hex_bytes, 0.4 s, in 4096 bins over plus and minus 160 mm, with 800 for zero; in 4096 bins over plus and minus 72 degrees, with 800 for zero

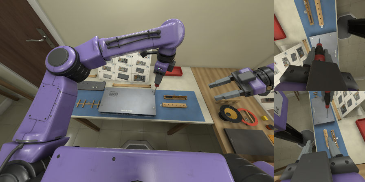R 344 331 227, -70 71 5, 7 0 100, 55. L 112 351 317, 0 100 0, -44 0 -90, 30. Base. Head 2 55. Camera 589, 0 82 57, 100 0 0

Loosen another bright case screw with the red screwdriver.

8008008008008008006A674A7407FB7FA807D37FFF800800800800800
